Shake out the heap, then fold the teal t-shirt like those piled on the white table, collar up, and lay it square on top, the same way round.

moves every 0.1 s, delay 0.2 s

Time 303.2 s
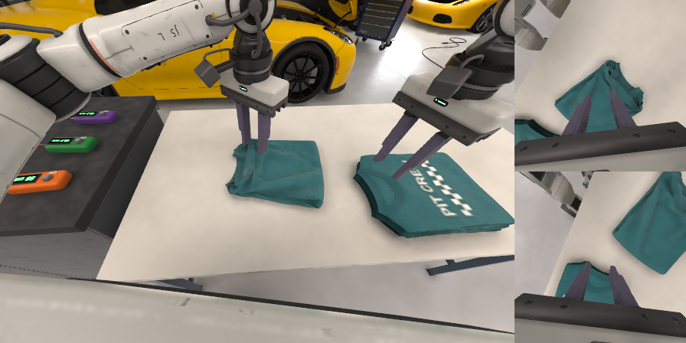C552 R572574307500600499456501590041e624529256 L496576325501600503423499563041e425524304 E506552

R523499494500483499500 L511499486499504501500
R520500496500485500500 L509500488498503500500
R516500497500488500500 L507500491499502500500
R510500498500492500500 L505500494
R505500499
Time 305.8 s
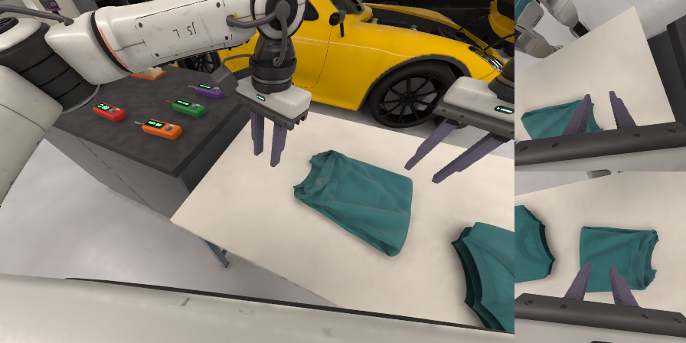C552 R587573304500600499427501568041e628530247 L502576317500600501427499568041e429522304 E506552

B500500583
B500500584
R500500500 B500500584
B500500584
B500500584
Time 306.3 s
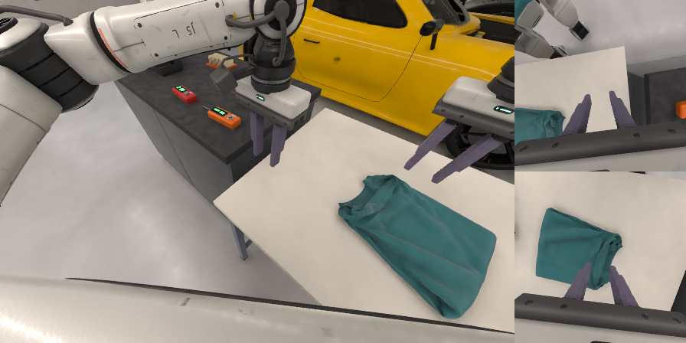C552 R586573304500600499427501568041e628530247 L502576317500600501427499568041e429522304 E506552

B500500584
B500500582
B500500579
B500500577
B500500574
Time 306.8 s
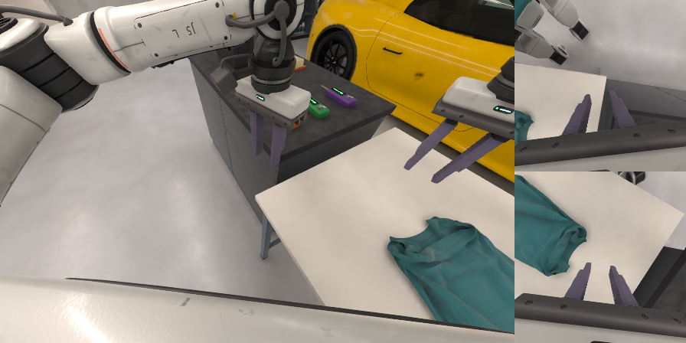C552 R586573304500600499427501568041e628530247 L502576317500600501427500568041e429522304 E506552

B500500571
B500500567
B500500563
B500500559
B500500554
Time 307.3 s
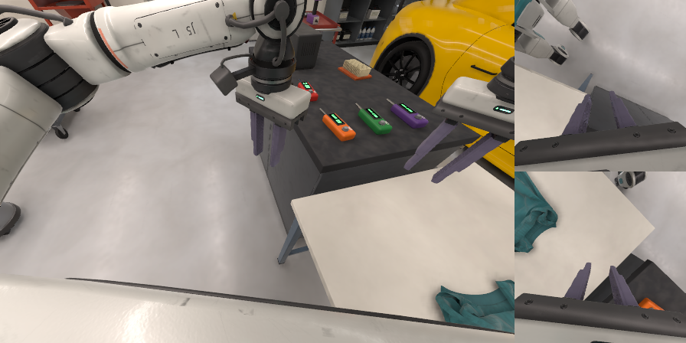C552 R586573304500600499427501568041e628530247 L502576317500600501427500568041e429522304 E506552

R501500500 L501500500 B500500548
B500500542
R501500499 B500500537
B500500531
B500500525
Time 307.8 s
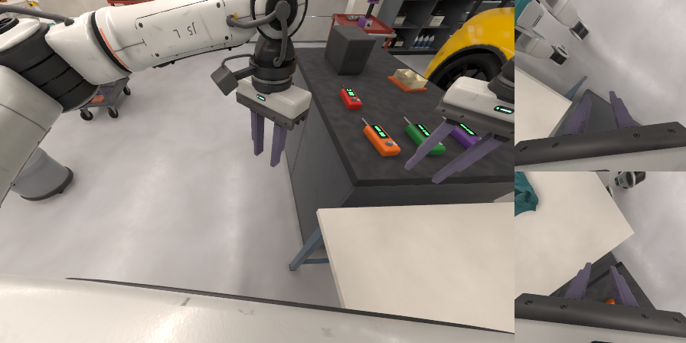C552 R587573304500600499427501568041e628530247 L502576317500600501427499568041e429522304 E506552

B500500519
B500500513
R501500499 L501500500
B497500501
B489500500
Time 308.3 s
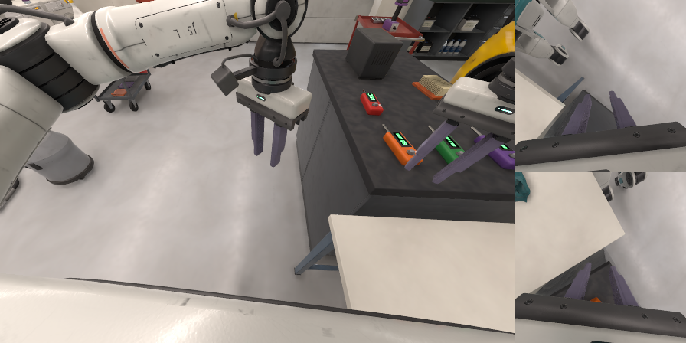C552 R587573304500600500427501568041e628530247 L503576317500600501427499568041e430522304 E506552

B479500500
B469500500
R500499499 L500499498 B461500501
B453500501
B446500501
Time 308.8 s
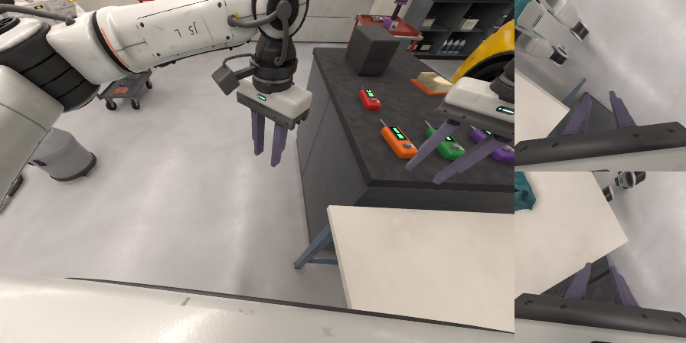C552 R587573304500600499427501568041e628530246 L503576317500600501427499568041e430522304 E506552

B440500500
B436500500
B434500501
B432500501
B432500501
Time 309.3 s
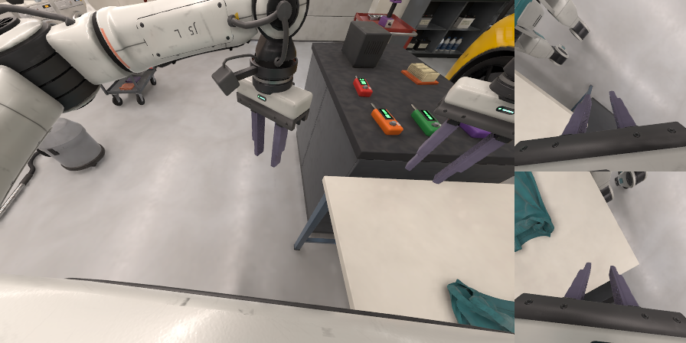C552 R587573304500600500427500568041e628530247 L503576317500600501427499568041e430522304 E506552

B434500501
B437500501
B442500500
B448500500
B454500500
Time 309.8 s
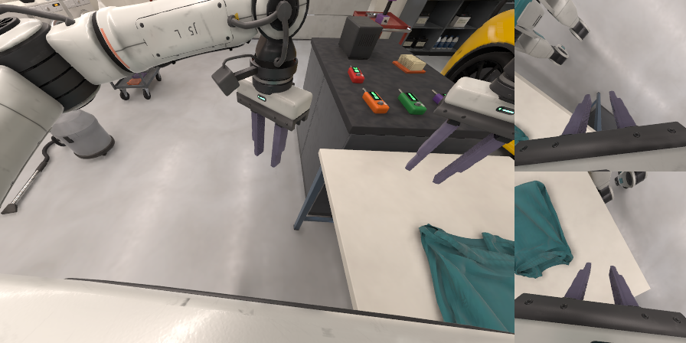C552 R587573304500600500427500568041e628530247 L503576317500600501427499568041e430522304 E506552

B462500501
B471500501
B481500500
B490500500
B497500497
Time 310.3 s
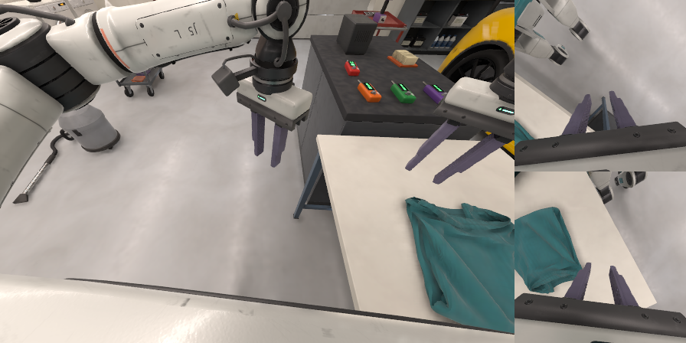C552 R587573304500600500427500568041e628530247 L503576317500600501427499568041e430522305 E506552

B501500491
B501500482
B500500472
R501500499500501500500 B499500462
L501500500 B499500454
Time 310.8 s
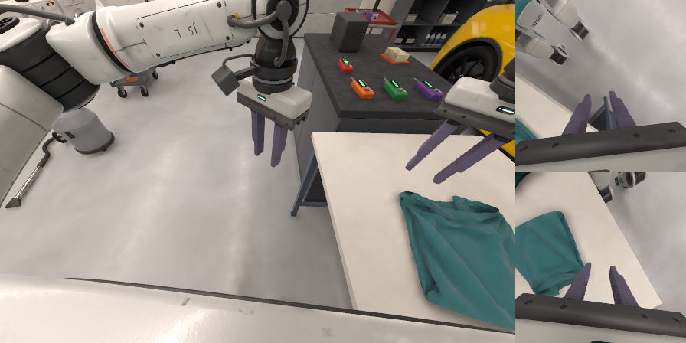C552 R587573304500600500427501568041e628530246 L503576317500600501427499568041e430522304 E506552

L501500500500501500500 B500500447
R500500499 B500500441
L501500500 B500500435
B500500429
R501500500 B500500425
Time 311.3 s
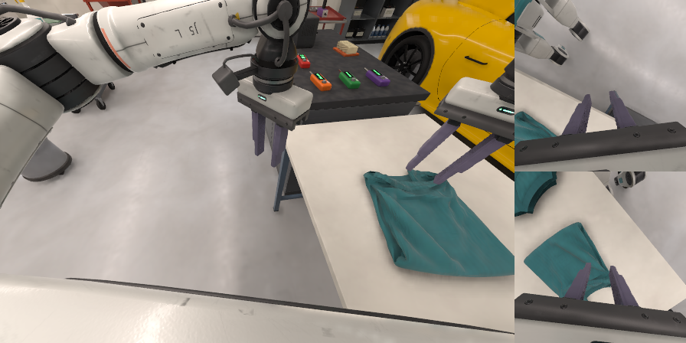C552 R587573304500600500427501569041e628530246 L503576317500600501428499569041e430522304 E506552

B500500422
B500500420
B500500419
B500500419
B500500421
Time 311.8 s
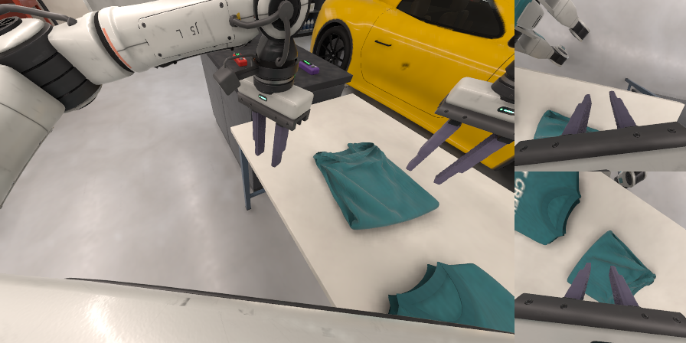C552 R587573304500600500428500569041e628530246 L503576317500600501428499569041e430522304 E506552

B500500424
B500500427
B500500431
B500500437
B500500443
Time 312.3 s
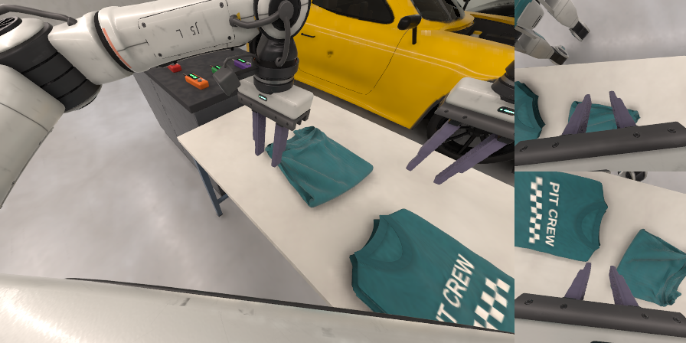C552 R587573304500600500427500569041e628530246 L503576317500600501428499569041e430522304 E506552

R499500500 B500500450
B500500458
L499500500 B500500467
B500500476
R499500501 B500500485
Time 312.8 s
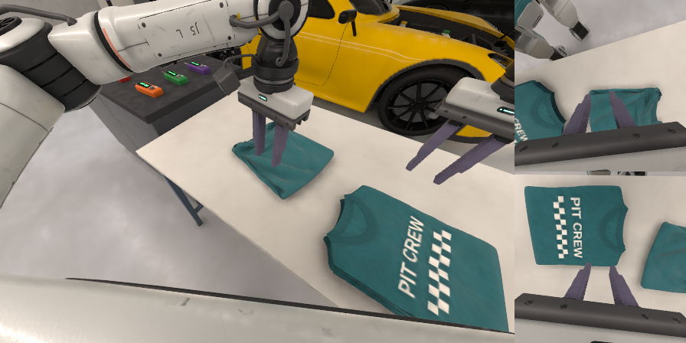C552 R587573304500600500427500569041e628530246 L503576317500600501428499569041e430522304 E506552

L499500500
hold
hold
hold
hold
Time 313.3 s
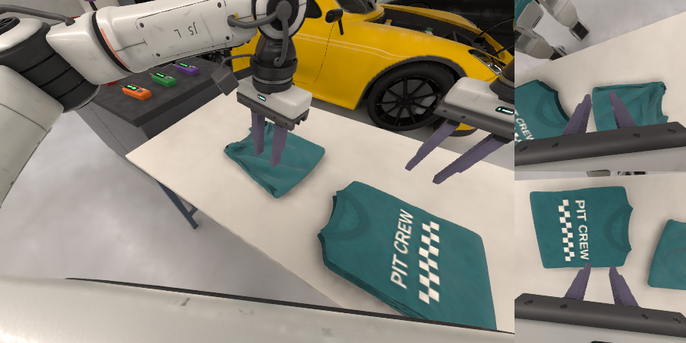C552 R587573304500600500427501569041e628530246 L503576317500600501428499569041e430522304 E506552

R497501505 L502502501
R494502512501500499500 L504505502
R490504520 L507508504
R487505527501501499503 L509511506
R485507532502501498500 L511514506
R483509533503500498500 L511515506500501500503
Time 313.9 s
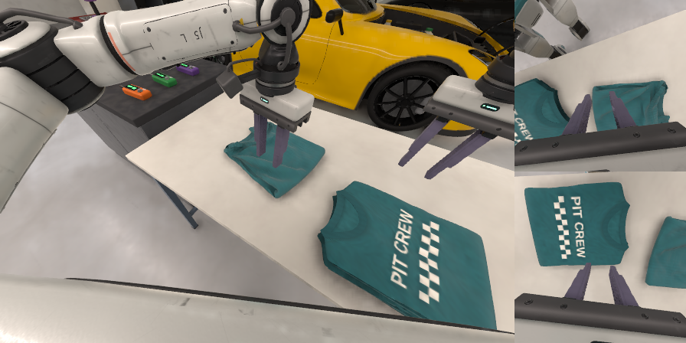C552 R584575310501600500428501569041e625530254 L505578318500600501427499569041e433523305 E506552

R482511534503500498500 L511515506
R483512534 L511516506
R483513533502501498500 L510517506
R483514532503501498500 L509516505500500500504
R483514532504500498500e479500521 L508516504
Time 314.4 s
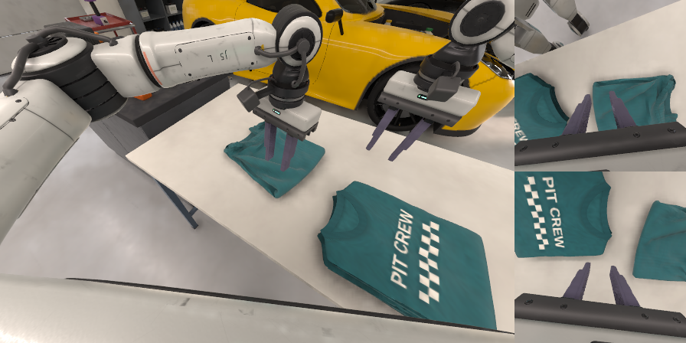C552 R575580328505600503428501570044e614532269 L511587321500600500428499570044e439527305 E506552

R484515531503500499503 L508517504500501499500
R483516532 L507517504
R481518533 L506517504
R480519533 L506518503
R481521531501500499500 L505518503
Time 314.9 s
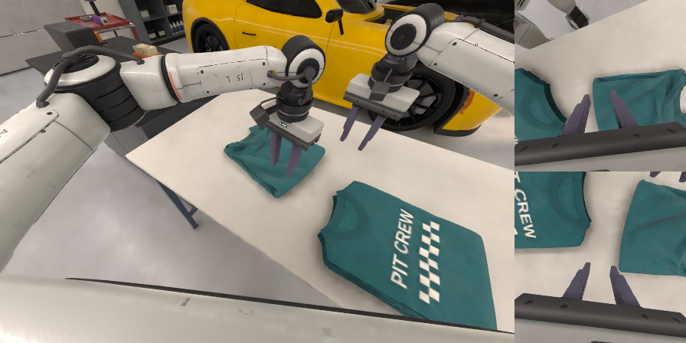C552 R565588346507600507429500570047e600533281 L515596324500600500429500570045e442532305 E506552

R484524527 L504518502
R487527522 L504518502
R492528514 L504517502
R496527508 L503516502
R498522504 L502511501
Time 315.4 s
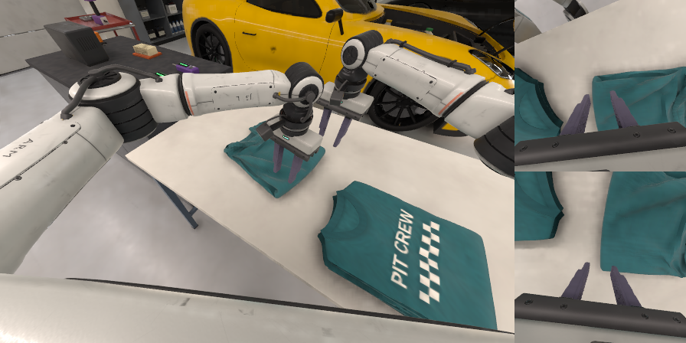C552 R556601360508599507429501570047e584539289 L518606325500600500429500570045e445537305 E506552

R499516502 L501507501
R500508501 L500504500
hold
R500500500
hold
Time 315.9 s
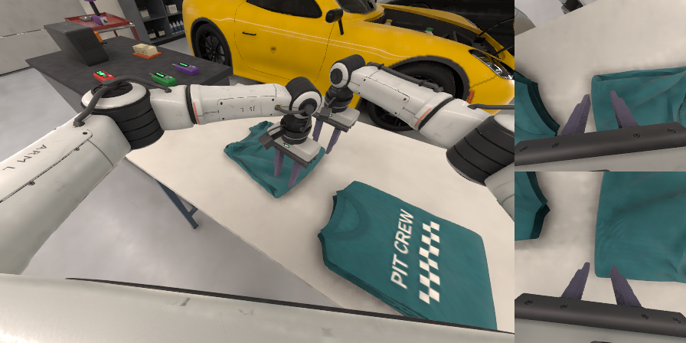C552 R555610362508599507429500570047e583542289 L518610326500600500429500570045e446539305 E506552

R500501500 L500500500
R500502500 L500502500
R500504500 L500504500
R500507500 L500506500
R500509501 L500508500
R500510501 L500511499
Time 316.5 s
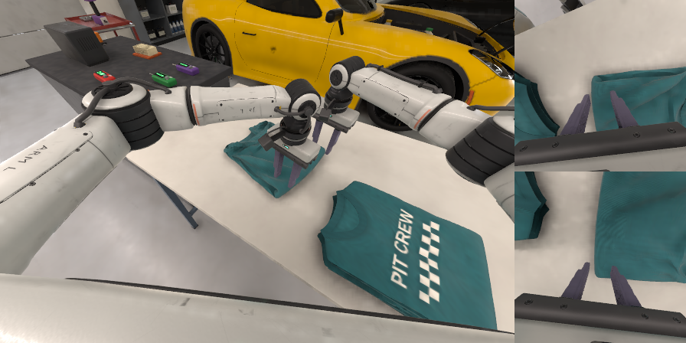C552 R555611362508599507429500570047e583543289 L518611326500600500429500570045e446540305 E506552

R499511501 L500512499
R500512501 L501512499
R500512501e498502500 L501511500
R500511501 L500511500
R499509501501500501500 L500510500
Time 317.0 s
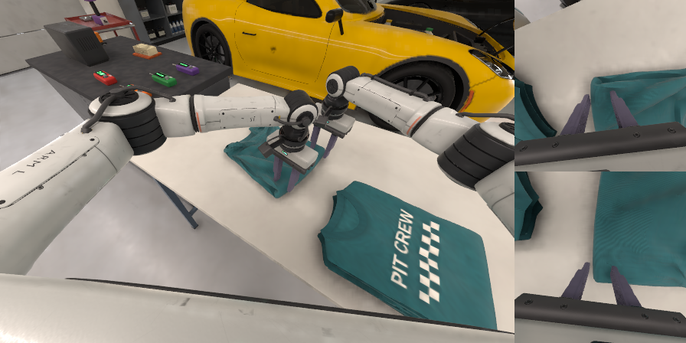C552 R555618362508599507429500570047e581546289 L518617325500600500429500570045e446543304 E506552

R500507501 L500507500
R501504501 L500505500
hold
R500501500 L500501500
R500501500
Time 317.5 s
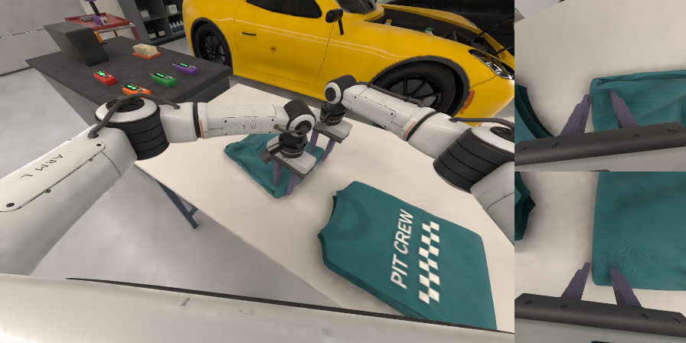C552 R555622363507599508429499570047e581547289 L518622325500600500429500570045e447545304 E506552

hold
hold
hold
R499501500500500500491 L500501500500500501493
R499501501500500500483 L500502500500500501490
L500502500500500500490
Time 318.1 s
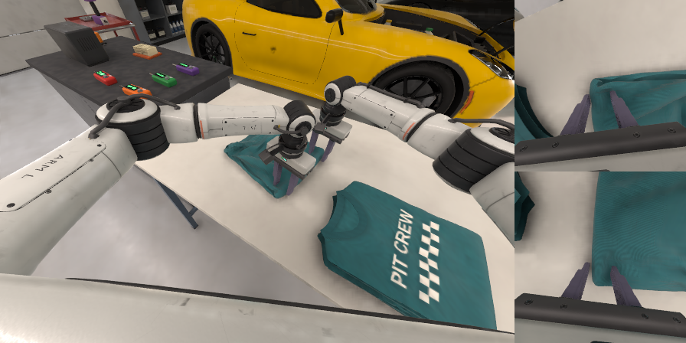C552 R555622363507599508429499570047e581547289 L518622325500600500429500570045e447545304 E506552

R499501500 L499502500499500499490
R499501500 L500501500499500500495
L500501500500500500500
hold
R500501500499500500493 L500500500500500500492
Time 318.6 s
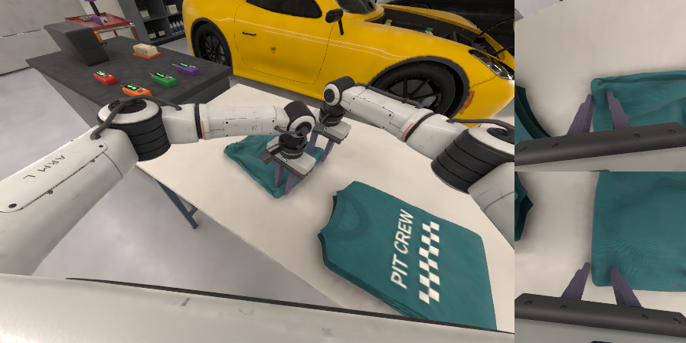C552 R555622363507599508429499570031e581547289 L518622325500600500429500570031e447545304 E506552

L500500500
R499500500500500500497
R500500500
R500501501500500500494 L500500501500500500492
R500501501
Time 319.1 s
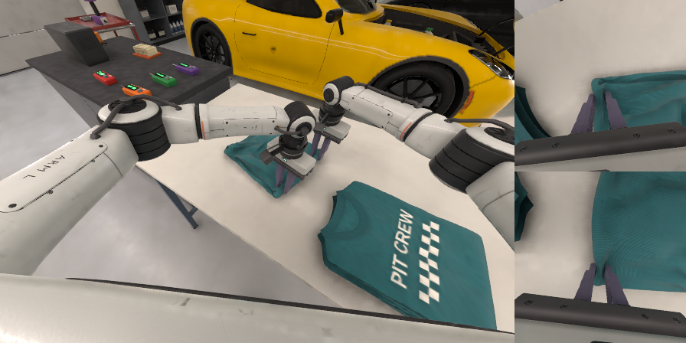C552 R555622363507599508429499570021e580547289 L518622325500600500429500570023e447545304 E506552

L500501500
hold
R500501500500500500493 L500501500500500500493
hold
hold
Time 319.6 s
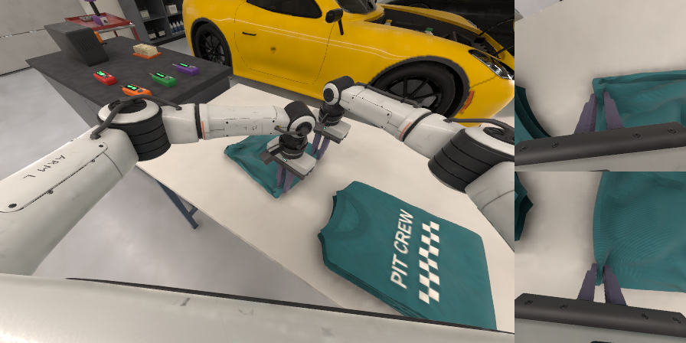C552 R555622363507599508429500570011e580547290 L518622325500600500429500570011e447545304 E506552

R501501500
R501501500500500500495 L499501501500500500494
R500501500500500500495 L499501501500500500494
hold
L500502500
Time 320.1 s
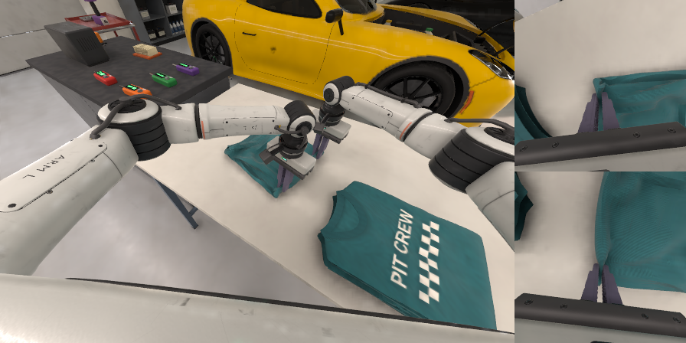C552 R555622363507599508429499570009e580547290 L518622326500600500429500570009e447545304 E506552

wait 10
R500500500 L499501500
R500496500e500494500 L499497500e499496500
R500488500e500486500 L500489500e499488500
R500480500e500481500 L500481500e500481500
R500475500e501478500 L500475500e500477500
R500475500e501478500 L500475500e499477500
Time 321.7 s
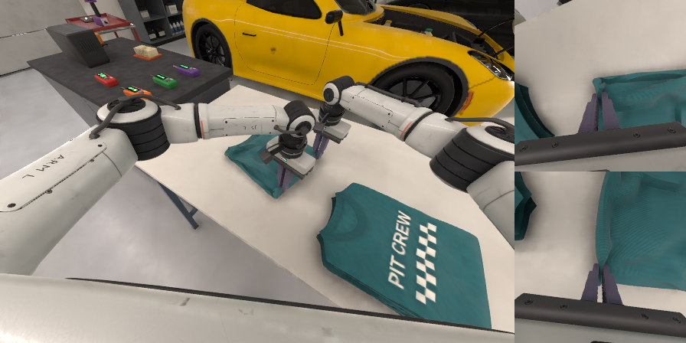C552 R555622363507599508429500570008e580547289 L518622325500600500429500570008e447545304 E506552

R500478500e500479500 L500479500e500479500
R500484500e499481500 L500485500e500481500
R500493500e499489500 L501493500
hold
L500500500
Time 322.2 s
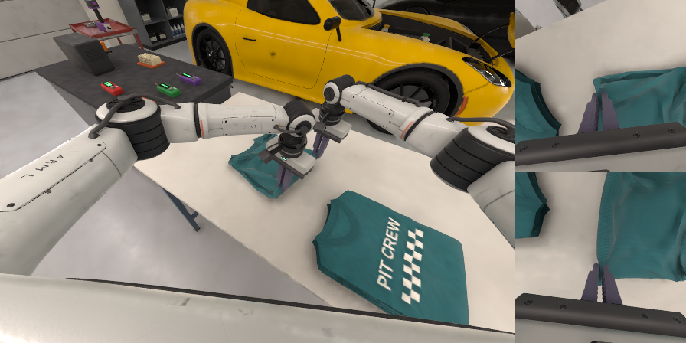C552 R555622363507599508429500570008e580547290 L518622326500600500429500570008e447545304 E506552

hold
hold
R500495500501500501500 L500495500
R500490501 L499490500501500501500
R500483501502500502500 L499484500502500501500
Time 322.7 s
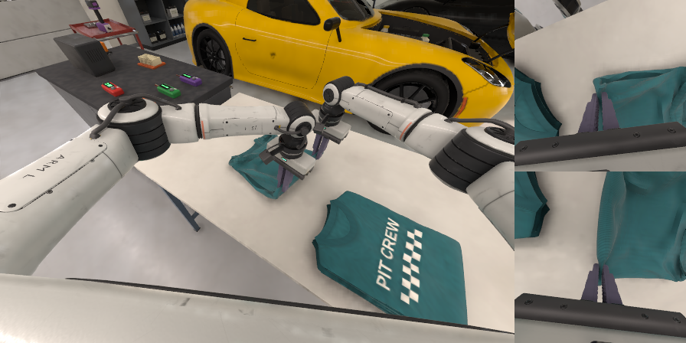C552 R555622363506599508429499570008e581547289 L518621325500600500429500570008e447544304 E506552

R499478500503500503500 L500479500503500501500
R499474500504500503500 L500474500503500502500
R499472500504500504500 L500472499503500503500
R499471500504500504500 L499471500503500503500
R499470500504499504500 L499471500503500502500
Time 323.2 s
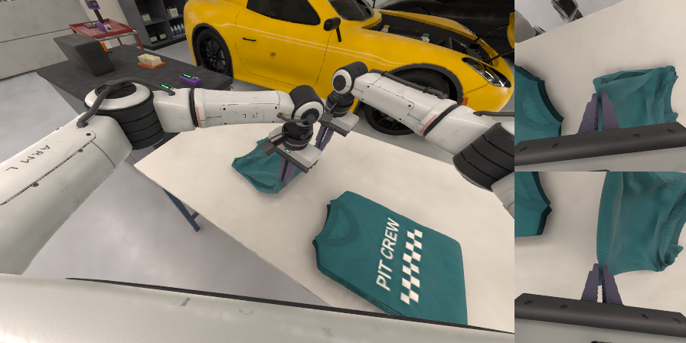C552 R554610363501599514429491570008e588543287 L518610325496600505429494570008e447537305 E506552

R499471499504499504500 L499471499504500502500
R499471499505500504500 L498471498504500502500
R499471499505500504500e514488493 L499471498503500503500
R499471499504500504500 L499471499503500503500
R499471499504500504500 L499472499504500502500
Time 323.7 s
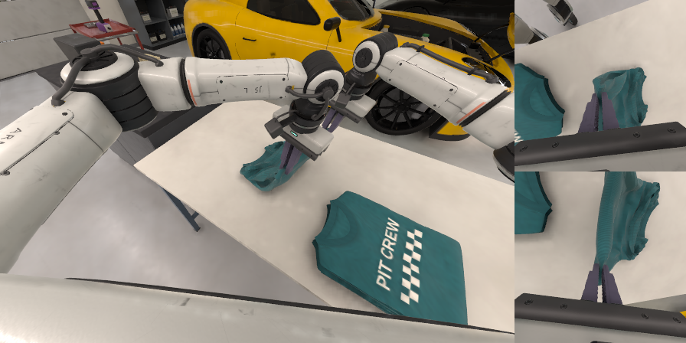C552 R554594363494597523429480568008e596538284 L517594325492599512430486570008e448528304 E506552

R499472498504499504500 L499472498504500502500
R500471498503500504500 L499471497503500503500
R500471497503500503500 L500471497502500503500
R500472497502500503500 L499472498502500502500e503480495
R499472496502500502500 L499472497502501502500e502475493
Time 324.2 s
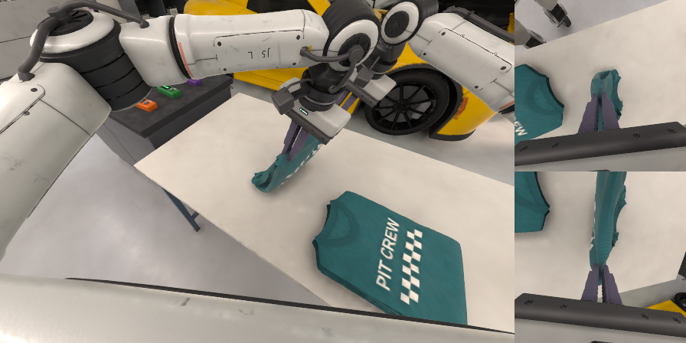C552 R554578362488595529431471566008e601533281 L517578324488598518430479569008e450518303 E506552

R500472495501501502500 L500472496502501502500e503472491
R501471494501501503500 L500472495502501502500e504471489
R502472494502501502500 L500471494503501502500e504474489
R501472493502500502500 L500471493503500502500e504475488
R501472492501500502500 L500472493502500502500e505475487
